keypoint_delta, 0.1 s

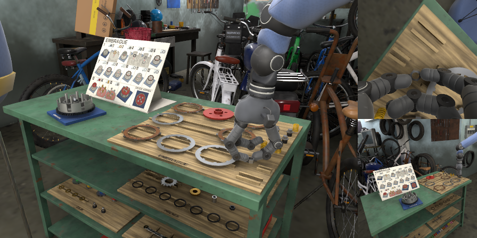R 185 378 659, -8 100 1, -100 -8 -4, 0, tips 0 -21 160, 15 14 158, -15 -25 119. Base. Camera 403, 0 37 93, 100 0 0

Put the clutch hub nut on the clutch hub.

R499481501500499499500499499t500501499i500497498m500500500 B500500500
